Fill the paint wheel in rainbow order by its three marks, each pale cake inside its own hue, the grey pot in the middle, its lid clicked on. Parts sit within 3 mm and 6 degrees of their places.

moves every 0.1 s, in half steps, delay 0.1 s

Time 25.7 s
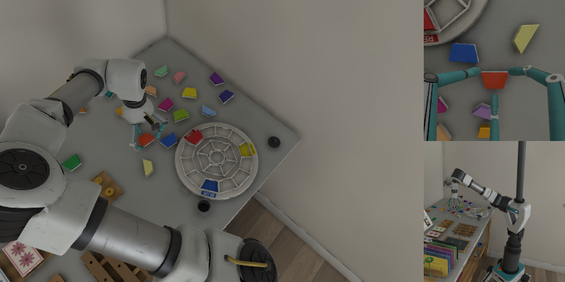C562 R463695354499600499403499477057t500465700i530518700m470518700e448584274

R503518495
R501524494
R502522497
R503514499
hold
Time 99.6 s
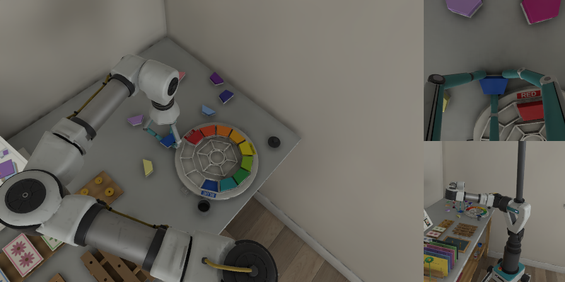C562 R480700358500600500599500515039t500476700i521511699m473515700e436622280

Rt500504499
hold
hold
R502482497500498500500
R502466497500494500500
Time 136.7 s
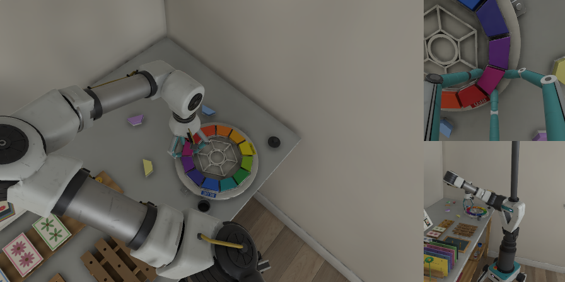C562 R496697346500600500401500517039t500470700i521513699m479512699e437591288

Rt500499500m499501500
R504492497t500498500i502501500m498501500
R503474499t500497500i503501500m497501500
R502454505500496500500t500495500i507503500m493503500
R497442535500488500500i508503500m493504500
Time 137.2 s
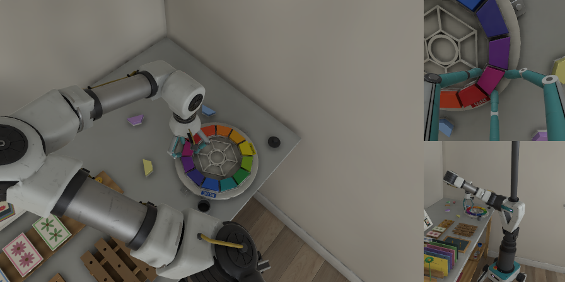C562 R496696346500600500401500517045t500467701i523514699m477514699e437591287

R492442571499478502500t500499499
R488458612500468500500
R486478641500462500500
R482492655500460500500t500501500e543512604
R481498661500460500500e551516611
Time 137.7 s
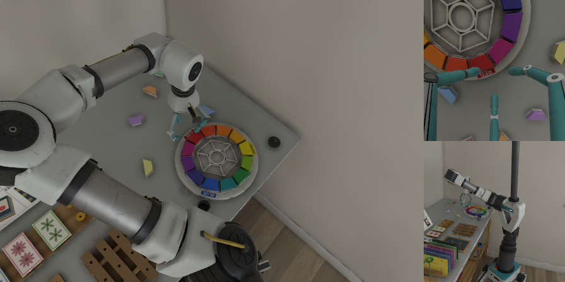C562 R493686365500600500400500498057t500464700i530517699m470517699e443589299

R481498661502460501500
R481498661503460502500
R481498657503460502500
R483500653502462501500
R484506640502464501500
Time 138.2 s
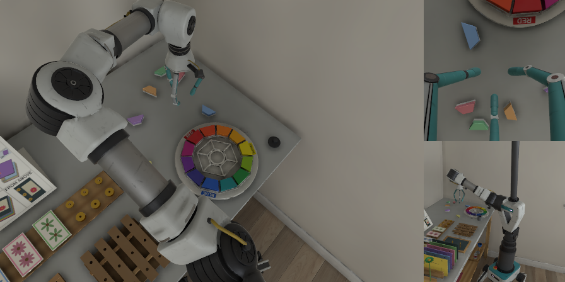C562 R489686396500600499404500472057t500465700i530517699m470517699e452593317

R486516623503468502500e569558594
R489528597503474502500e561554575
R492534571503478502500
R497534542502484501500
R498530520
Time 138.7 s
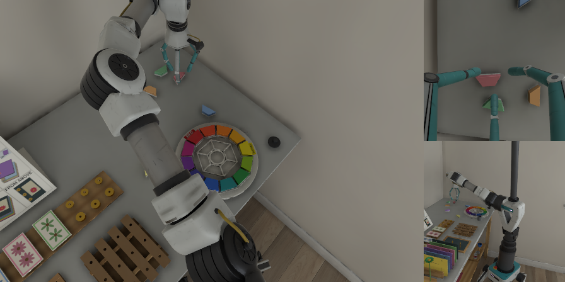C562 R486691421500600499413500451057t500465700i530517699m470517699e465604335

R502518505502496501500
hold
hold
hold
R502510497t500503500i498499500m502499500
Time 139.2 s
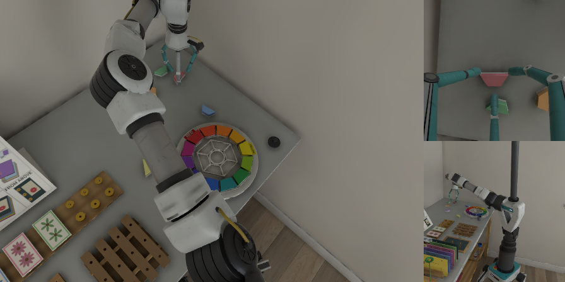C562 R486695424500600500415500448057t500465700i530517699m470517699e467607337

R502520497t500505500i496498500m504498500
R502528497
R504524497t500503500i497498500m503498500
Rt500507498i492495498m508495498
Rt500499500i499500500m500499500
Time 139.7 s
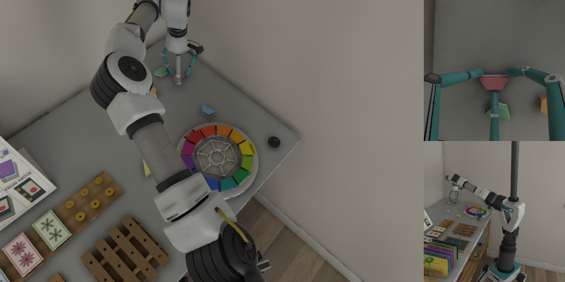C562 R486699424500600500415500448047t500470700i527515699m474515699e466608337

R503500499t500498501m498501501
Rt500496501
hold
hold
Rt500505500i497498501m505497500
hold
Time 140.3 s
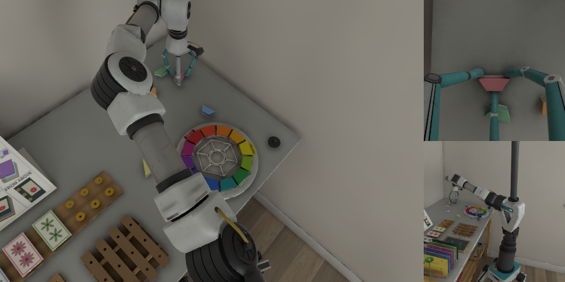C562 R486700424500600500415500448047t500470700i525515699m474515700e467609337

Rt500505500i496497500m505497500
Rt500505500i495497500m505497500
Rt500505500i495497500m505497500
Rt500505500i495498500m506497499
Rt500506499i493498499m507496498
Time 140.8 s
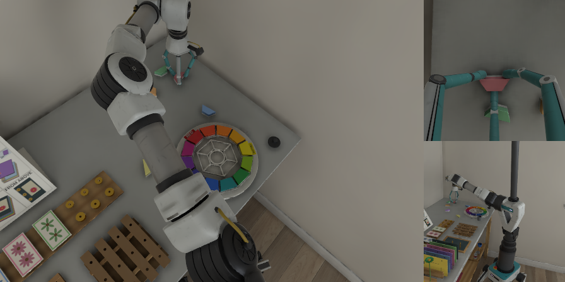C562 R486700424500600500415500448033t500478700i520511700m479512701e467609337

Rt500507499i492498498m508496498
Rt500507498i492498498
Ri492499498m507496498
Rt500504498i493500498m506496498
hold
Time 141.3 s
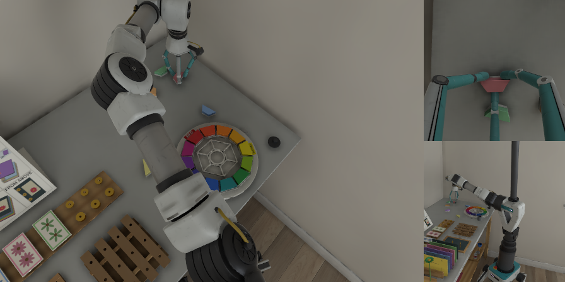C562 R486700424500600500415500448028t500482699i517509699m479513701e467609337

hold
hold
R502482497
R502466497503506499500
R505450491503524499500
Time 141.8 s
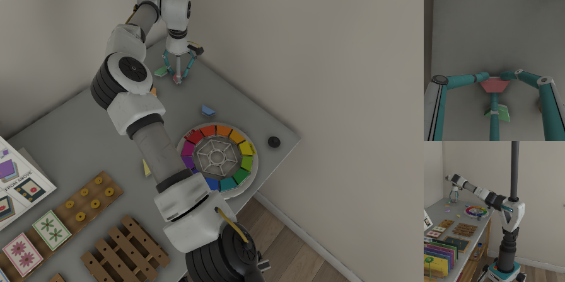C562 R486698424500600500414500448028t500483698i516509699m478513701e466608337

R508444482501546498500
R515446465500568500500e486480483
R518448451500582500500e478476474
R524456436500592500500e469476465
R527468426500594500500e462486461
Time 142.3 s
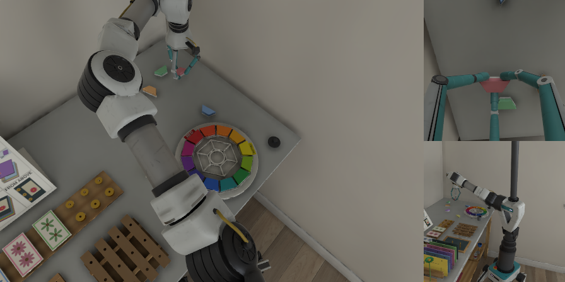C562 R488689419500600501401501485028t500483698i516509699m478513701e463603333

R530482421499596502500e463492463
R530490418499596502500e463496463
R530494418497596501500e464504466
R530496418498596499500e464508466
R531498419498596499500e466510467
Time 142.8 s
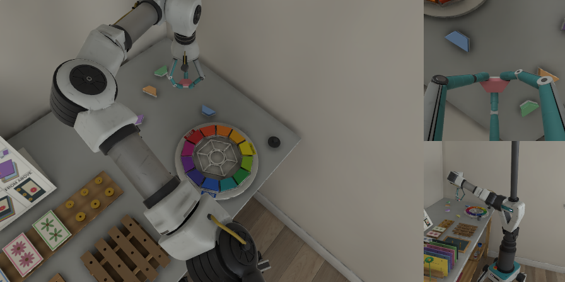C562 R494686401500600501419500558028t500483698i516509699m478513701e452599321

R531498419498598499500e469508469
R531498419498598499500e469512469
R531498419500596500500
R530498418500596500500
R531496419500596500500
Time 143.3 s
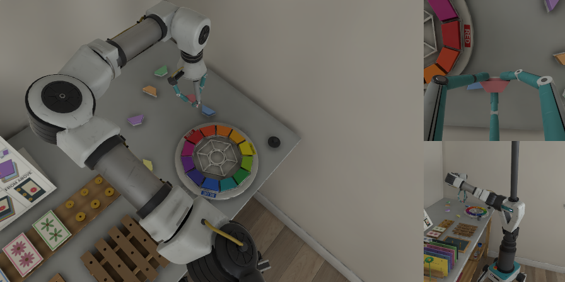C562 R500686384501600500476500597028t500483698i516509699m478513701e445601313

R531496419497596501500
R531496419497596501500
R530498421499596502500
R529498420500596500500e482518479
R530498421500596500500
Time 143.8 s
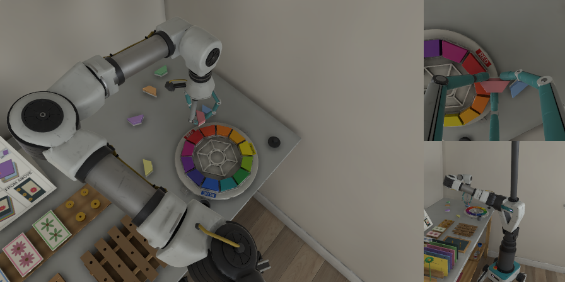C562 R506686367500600500545500589028t500483698i515509699m478513701e440605307

R530498421498594499500
R528502429498586499500
R523508437498576499500
R520514452500564500500
R516518463500552500500
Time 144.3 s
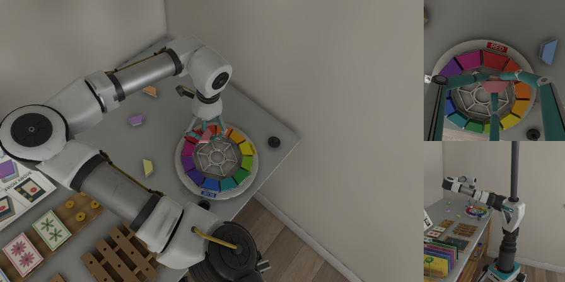C562 R511687353500600500588500548028t500483698i515509699m478513701e437609304

R511520476499536502500
R508518486497524501500
R504512493
hold
hold
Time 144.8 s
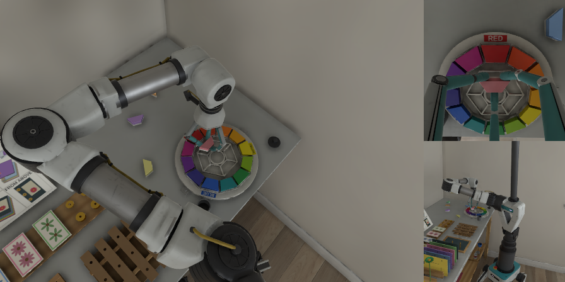C562 R512691350500600499595501531028t500483698i515509699m478513701e436611305

hold
R503498499502500501500
hold
R503504499
R504514500
R504522500
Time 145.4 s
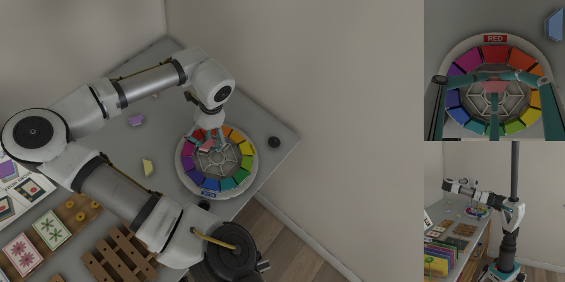C562 R512692350500600499595501531028t500483698i515509699m478513701e436611305

R504524500
R503518499
R503514499
R503510499
R503508499
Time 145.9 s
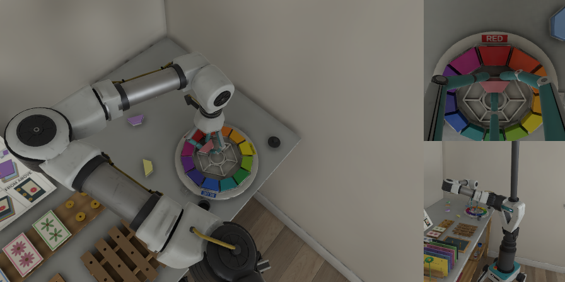C562 R512696350500600499595501531028t500483698i515509699m478513701e437612306

hold
hold
Rt500496502i503501501m504498499
Ri505502502
Rt500495502i505502502
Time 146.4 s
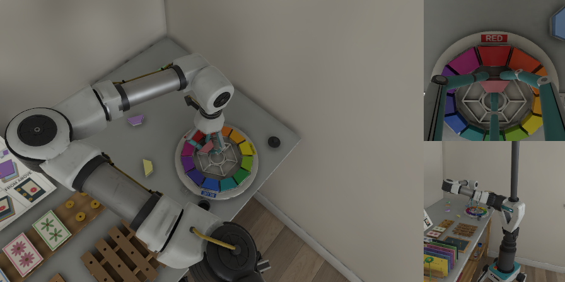C562 R512697350500600499595500531030t500480700i517509699m478513700e437612306

Ri503503501
Rt500499500i502503501
Ri500501500m501499500
R501500498503500499500i499500500m499500500
R501498498i501500500m498501500
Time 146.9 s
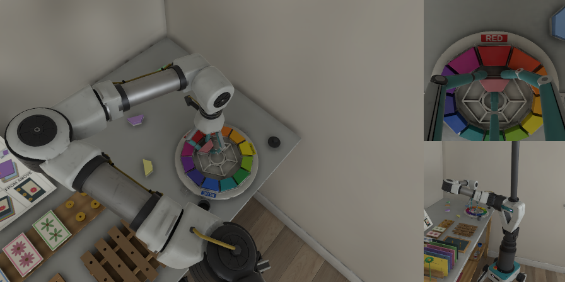C562 R512697350500600499595500531032t500478700i519509700m478513700e437612306

R501494498t500498500i502501500m498502500
R503478499500498500500t500497500i503502500m497502500
R501458503500492500500t500493500i506504500m495503500
R485444519500474500500t500493500i506504500m495502500
R465442538500452500500t500496499m498501499
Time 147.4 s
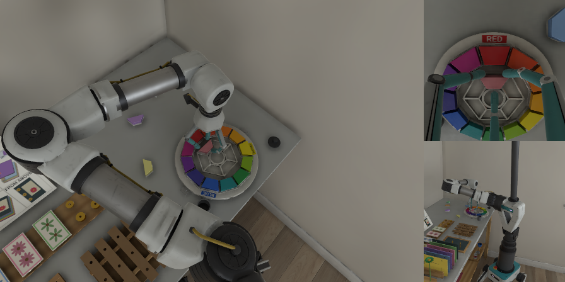C562 R512693350500600500594500533044t500472700i523512700m474516700e436612305

R439456564499432502500m501499499
R421474584500418500500i500501500
R410490596500412500500e503482495
R405496600500408500500
R405498600501408503500
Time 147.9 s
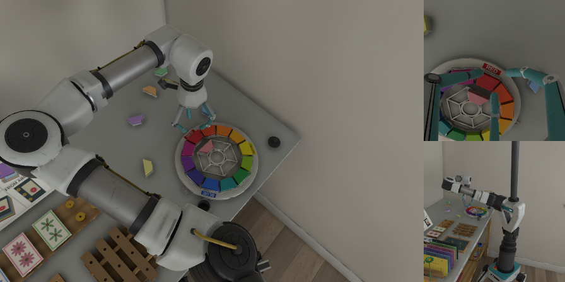C562 R498686366501600500565500576047t500470699i526515700m473515699e436608301

R405498600501408503500
R405498600501408503500
R406498599502408501500
R409500598502410501500e526500544
R412502593502414501500e531504552
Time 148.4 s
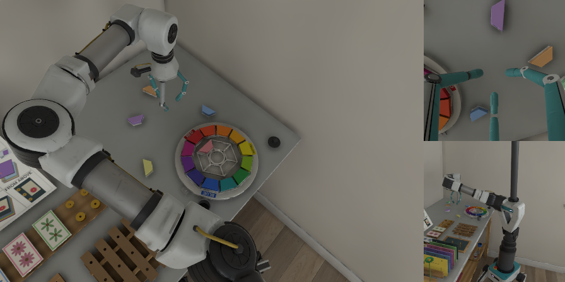C562 R475687389501600499497501600047t500470699i526515700m473515699e439606307

R421510584501422503500
R432518572501432503500
R447528555503442504500
R464532540503454502500
R481532522503468502500
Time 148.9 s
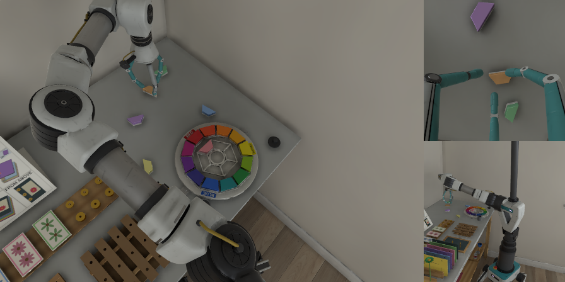C562 R462690403500600499452501588047t500470699i526515700m473515699e444608315

R491526511502480501500
R499516502
hold
hold
hold
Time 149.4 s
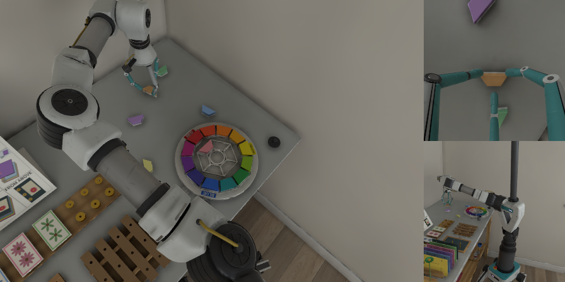C562 R460695406500600500442500582047t500470699i526515700m473515699e445610317

hold
R502510497
R502520497
R502526497
R504522497500502500500
R504514497
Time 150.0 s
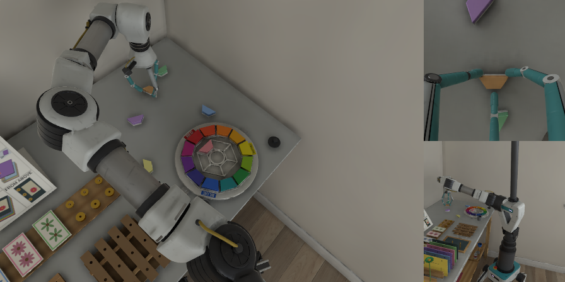C562 R460698406500600500442500582047t500470699i526515700m473515699e444612317

hold
hold
hold
hold
Rt500504501i495497500m504498501
hold
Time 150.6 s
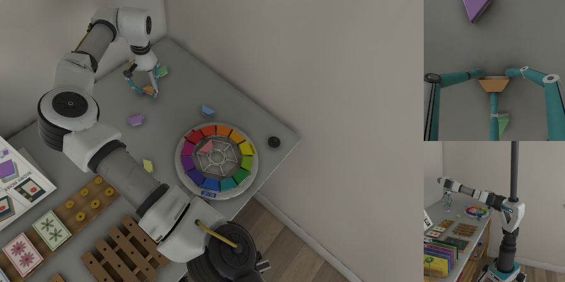C562 R460700405500600500443500582045t500471700i525514700m474515699e444613317

Rt500505500i495497500m504498500
Rt500506500i495497500m505497500
Rt500506499m505497499
Rm505497500
Rt500504499i496499499m506496499
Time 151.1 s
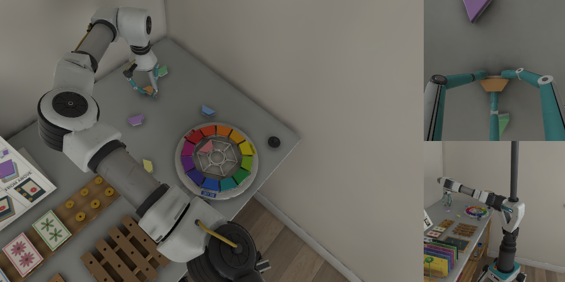C562 R460700405500600500443500582032t500479700i519510700m479513700e444613317

Rt500505499i495500498
Rt500506499m507495498
Ri494501498
hold
Rt500503499i495501499
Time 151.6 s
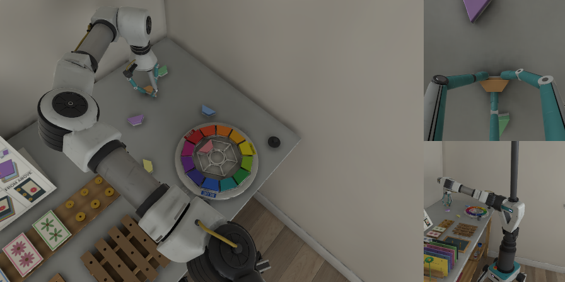C562 R460700405500600500443500582029t500481699i517510699m478513701e444613317

hold
hold
R503480499
R504464497500506500500
R509446491501524498500e501484498
R521438482500548500500e499480493
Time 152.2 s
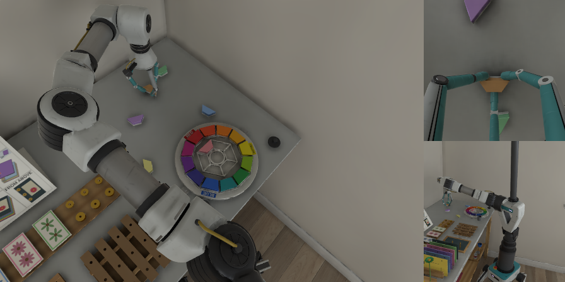C562 R460698406500600500444500583029t500481699i517511699m478513701e444612317

R541440468500572500500e494478483
R559446455500586500500
R573462442500594500500
R579474436500598500500
R583488434500600500500e486506481
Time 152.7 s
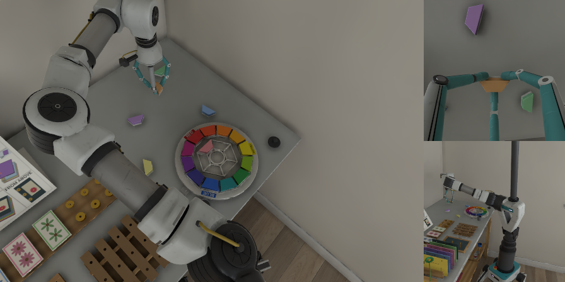C562 R470687398500600500496500600029t500481699i517511699m478513701e441607311

R585494433500600500500e488508489
R585496433498598499500e491510491
R585496433498598499500e493514496
R585498433498598499500e494518499
R585498433500600500500e495520502
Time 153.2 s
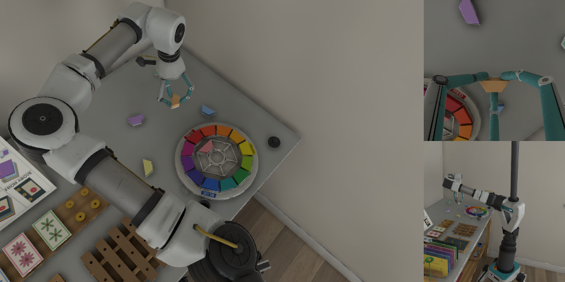C562 R487686384500600500563500578029t500481699i517511699m478513701e439608308

R584498432500600500500e499516506
R585496433500598500500
R585496433498598499500
R585498433498598499500
R584498435498598499500
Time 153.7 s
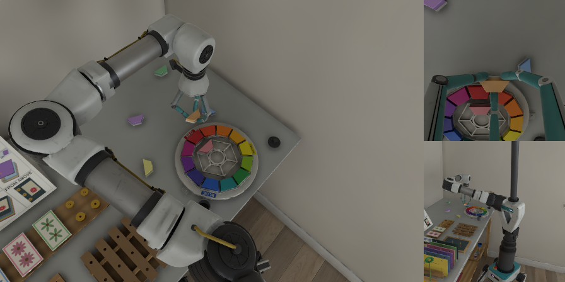C562 R504686370500600500599500516029t500481699i517511699m478513701e439611309

R582498436498596499500
R577500440498590499500
R567504446500580500500
R554512457500566500500
R541518468500554500500
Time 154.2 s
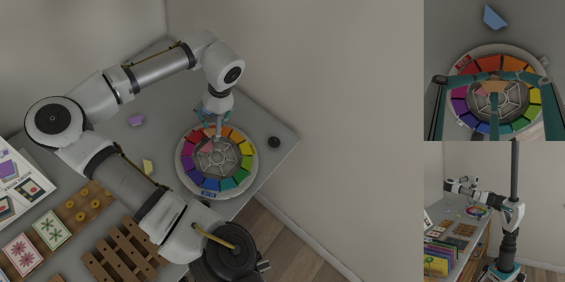C562 R520686357500600500588500452029t500481699i517511699m478513701e442615315

R528522479498538499500
R517522486498524499500
R508514493
R504506497
R503500499500502500500
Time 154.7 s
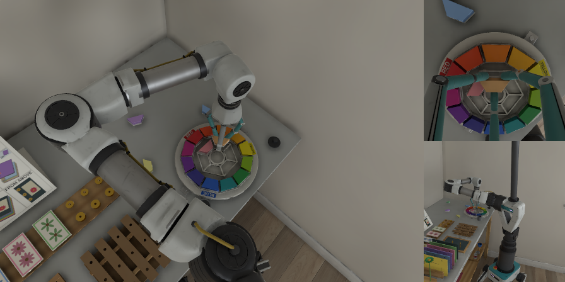C562 R524691354500600499575499434029t500481699i517511699m478513701e443617318

hold
hold
hold
R504508497500498500500
R505518498500496500500
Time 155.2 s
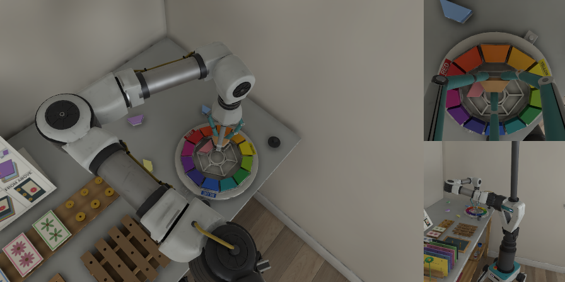C562 R524691354500600499574499433029t500481699i517511699m478513701e443617318

R505524498
R505522498
R504516497
R501514498
R503510499
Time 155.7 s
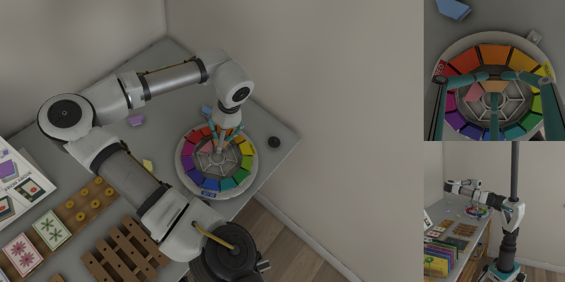C562 R524696354500600499576499435029t500481699i517511699m478513701e443618318

hold
R503502499
Rt500498501i501499501
Rt500497501
R501500498502500501500t500497501i501498501
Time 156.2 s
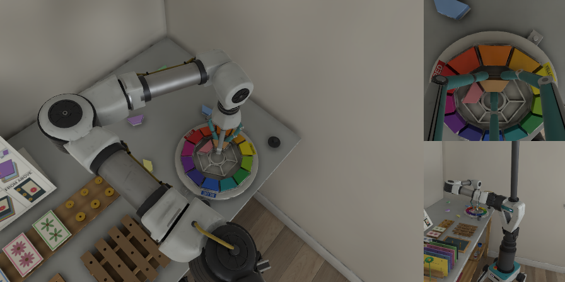C562 R525697354500600499576499434031t500480700i518509700m478512700e443618318

Rt500498500m506496499
Ri499500500
Rt500501499i497502500
Ri499501500m503498500
Rt500501500i500499500m499500500
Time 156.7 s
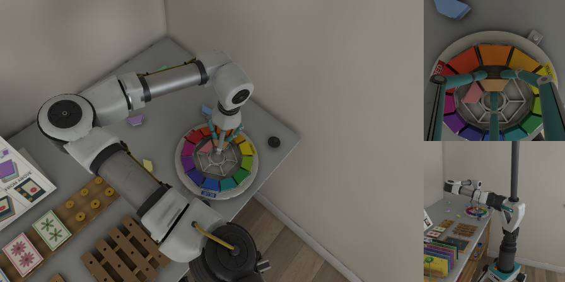C562 R524697354500600500575500434031t500478700i518509700m479512700e443618318

R503498499t500499501i501500500m499500500
Rt500498501i502501500m498501500
R501486498t500497500i503502500m498501500
R501466498t500496500i503502500m497501500
R484448491t500492500i507505500m494503500
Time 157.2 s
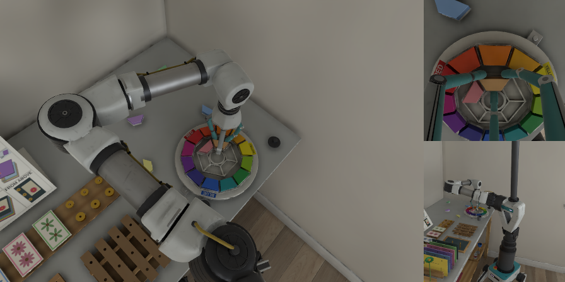C562 R524696354500600500576500434036t500476700i521510700m476513700e443618318

R453440481500502500500t500495499m497502499
R415448464i503503499m500501499
R382468453500504500500
R364484445
R355494440499504502500e432516334
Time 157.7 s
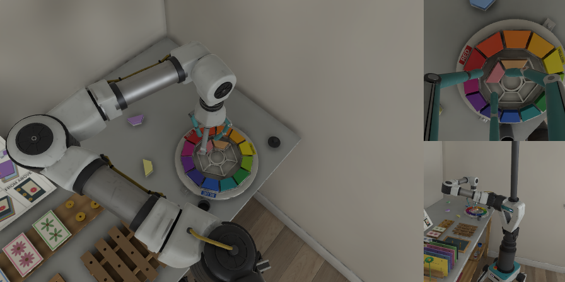C562 R510686348501600500575500433047t500470699i526514699m474515700e435616305

R353498439499504502500e446520330
R355498440e462520334
R365504446499504502500
R379512451
R401524461
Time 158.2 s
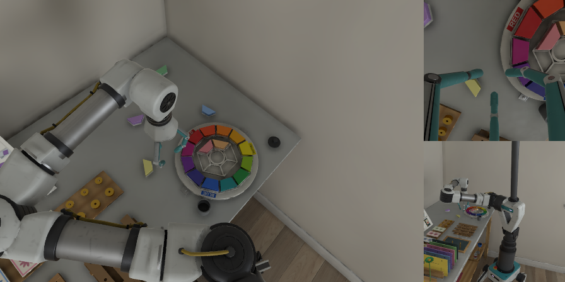C562 R479687336500600500573500431047t500470699i526514699m474515700e424620270

R424534469499502502500
R450538479
R473534487
R490524494
R498512499
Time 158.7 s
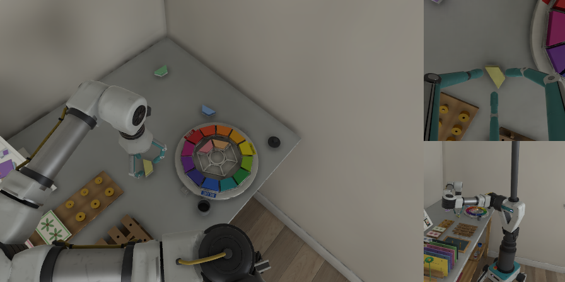C562 R465694331500600500572500430047t500470699i526514699m474515700e423628253

R503504499
hold
hold
hold
R504508497502502501500
R506518497503502499500
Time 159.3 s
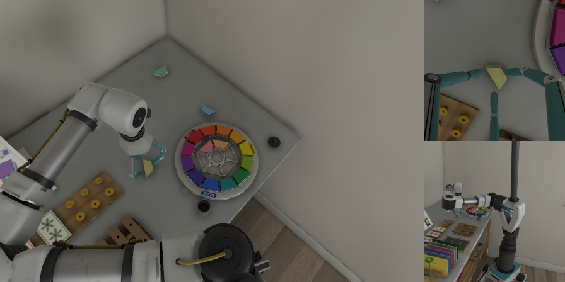C562 R465695331500600500572500431047t500470699i526514699m474515700e423628253

R506524497
R504522497
R503514499
hold
hold
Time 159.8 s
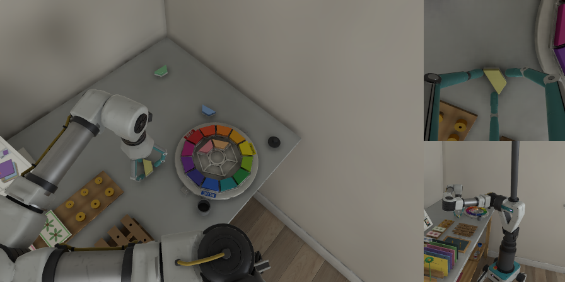C562 R466700331500600501571500430047t500470699i526514699m474515700e423631252

hold
Rt500504501i496498501m504498501
hold
Rt500504500i496498500m505497500
Rt500506499i495497499m506497499
Ri495497499m505497499
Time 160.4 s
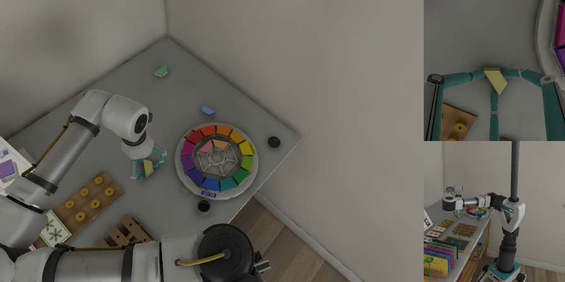C562 R466700331500600501571500430037t500475700i522512700m478512700e423631252

Rt500505500m504498500
Rt500504500i495498500m506497499
Rm507498499
Rt500504500i494497499m507499498
Rt500504500i492496498m507500498
